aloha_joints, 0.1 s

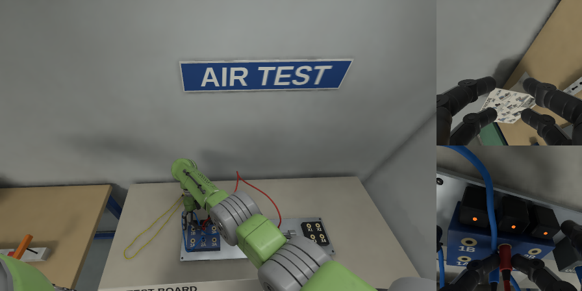R joints -37 41 16 15 48 -127 146, 415 77 72, -42 -25 -87, 45 -89 4, 121, tips 18 -76 145, 18 62 150, -18 9 145, -18 -17 147. L joints 80 -3 87 53 68 -115 12, 297 717 487, 59 49 -65, -50 -42 -76, 26, tips 18 21 146, 18 -21 147, -18 -21 147, -18 21 147. Torso joints 839. Base. Camera 113 6 865, 68 2 -74, 3 -100 0
[1.402, -0.046, 1.510, 0.918, 1.187, -2.008, 0.201, 0.21, 0.018, 0.021, 0.146, 0.018, -0.021, 0.147, -0.018, -0.021, 0.147, -0.018, 0.021, 0.147, -0.653, 0.720, 0.281, 0.264, 0.845, -2.216, 2.556, 0.96, 0.018, -0.076, 0.145, 0.018, 0.062, 0.150, -0.018, 0.009, 0.145, -0.018, -0.017, 0.147, 0.839, 0.000, 0.000, 0.000]

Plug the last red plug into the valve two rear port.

[1.401, -0.046, 1.509, 0.918, 1.185, -2.006, 0.200, 0.21, 0.018, 0.021, 0.146, 0.018, -0.021, 0.147, -0.018, -0.021, 0.147, -0.018, 0.021, 0.147, -0.652, 0.733, 0.269, 0.258, 0.846, -2.216, 2.555, 1.00, 0.018, -0.082, 0.143, 0.018, 0.076, 0.145, -0.018, 0.015, 0.144, -0.018, -0.025, 0.145, 0.839, 0.000, 0.000, 0.000]
